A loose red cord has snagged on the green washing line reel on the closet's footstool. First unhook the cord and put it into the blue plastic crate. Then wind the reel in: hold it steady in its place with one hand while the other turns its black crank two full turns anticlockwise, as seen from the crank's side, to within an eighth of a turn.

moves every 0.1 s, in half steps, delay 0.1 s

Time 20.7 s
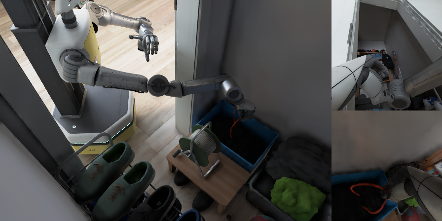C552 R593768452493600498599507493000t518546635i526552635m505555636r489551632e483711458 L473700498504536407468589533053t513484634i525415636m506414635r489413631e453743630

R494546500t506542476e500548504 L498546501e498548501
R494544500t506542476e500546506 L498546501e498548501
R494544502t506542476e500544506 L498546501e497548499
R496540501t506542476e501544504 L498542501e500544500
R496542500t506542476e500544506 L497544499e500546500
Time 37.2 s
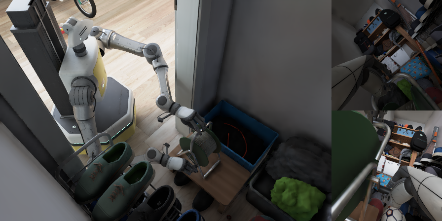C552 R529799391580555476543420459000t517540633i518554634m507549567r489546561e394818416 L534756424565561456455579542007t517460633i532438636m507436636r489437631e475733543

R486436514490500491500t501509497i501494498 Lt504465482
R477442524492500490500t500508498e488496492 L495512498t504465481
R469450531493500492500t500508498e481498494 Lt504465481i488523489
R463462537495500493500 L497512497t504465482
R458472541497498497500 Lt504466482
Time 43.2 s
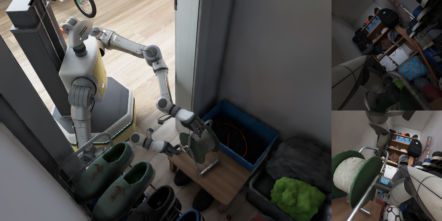C552 R506799417581553476542418460000t517541634i519553635m507548572r489545565e374825430 L534761423564562455454578543000t519447630i528444636m506453632r489441630e474736543

R500498500t501508498i501492497 Lt502481490i492517492m500503499
Rt500504499i501496499m500500499r500500499 Lt501490495i496509496m500501499
Rt500499500i501500500m500500502r500499503 L498496501t500501500i499500500m500500499e500494494
Ri501500500r500499503 Li499499500r500499500e499486496
Rt500499500i500501500m500500502 L500494500t500501500i500500499m500499500e498484494
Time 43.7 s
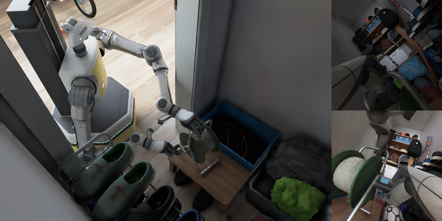C552 R506799416581553476542418460000t517540634i519553635m507548571r489545564e374825430 L533761423564562455455578543000t519448630i529442636m506452632r489442630e474736543

L499494503t500501500i500500499m500498500r500498500e499484496
R496498501t500499500i499503500 L497490503t500502500i500499499m500497500r500498500
R494496502t499496499i498511501m500500501e495496498 L494486507t499507501i500496500m500493501r500494500
R491496504t499492500i498518499m500500504r500499503 L492484507t497517503i499493500m500490502r500490501
R485490506t498490500i497522500m500499506r500499505 L486478509t496525504i498490500m500486503r500488501
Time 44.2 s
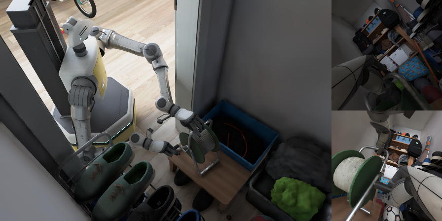C552 R506799417581554476542418460000t516537634i518558636m507548573r489545565e374824430 L533760424564562455455578543000t519450630i530439635m506450631r489437630e474732542

R479484508t498489500i498514499r500499505 L480474514t496521503i497489500m500482503r500487501
R471482509t498489500i499510501m500499503 L473474519t497515501i498489500m500480502r500487501
R464478507t498489499i500508500m500500502r500500502 L468470523t498511501i498489500m500483501r500488501
R458478503t498491500i500508501 L462464525t498510500i498490500m500485501r500489500e509468524
R450476497t499496500i500505500e455484487 L461460527t499506500m500493500r500494500e508460527
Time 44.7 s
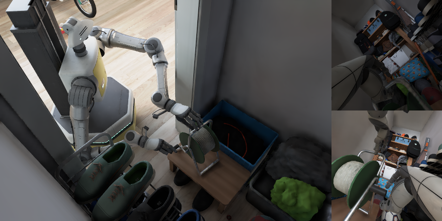C552 R499795418581553476542418460027t514520634i516580635m507547579r489544571e369823429 L526753428564562455455578543040t514478634i526422635m506422635r489417631e476727548

R446474492m500500501e449480483 L462456529t500502500r500498500e506460528
R444476487t500502500e445478484 L461456527t500499500r500502500e505462526
R451480482e449480489 L465456526r500503500e504464522
R461484482e460484491 L471460519r500503500e501468519
R476490488e474490495 L482472513e500478511
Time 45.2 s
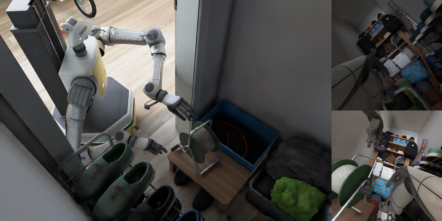C552 R486790415581553476542418460030t513518634i516583635m507547580r489544571e356818426 L518744434564562455455578543048t513481634i525418635m506417635r489414631e478717555

Re489496498 L490484508
hold
hold
hold
hold
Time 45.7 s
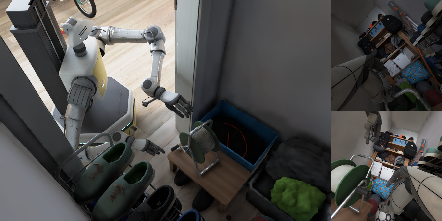C552 R484789414581553476542418460030t513519634i516583635m507547580r489544571e353817425 L515740436564562455455578543048t513481634i525418635m506417635r489416631e478714557

hold
hold
hold
hold
hold
